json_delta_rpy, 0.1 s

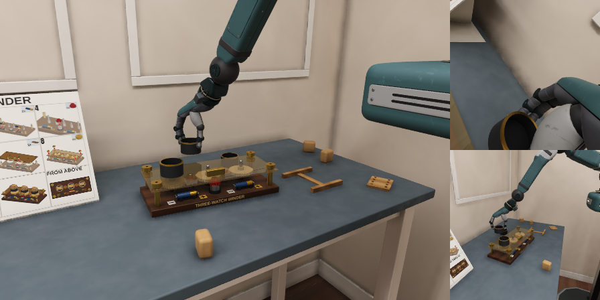R 654 248 122, 1 0 -100, 93 36 1, 51, tips 15 14 124, 24 79 125, 6 80 125. Base. Camera -186 591 385, 84 -45 -31, -48 -88 1

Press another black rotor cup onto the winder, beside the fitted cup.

{"arm": {"position": {"x": -20.8, "y": -2.9, "z": 1.7}, "grip": 0.38}}
